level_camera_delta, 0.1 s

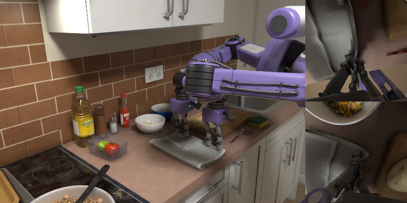R 123 529 1177, 0 100 0, 74 0 68, 0. L 245 528 1042, 0 100 0, 73 0 68, 0. Camera 562, -1 30 95, 100 4 0

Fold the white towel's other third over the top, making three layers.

R477477484500500500500 L479477480499501499504
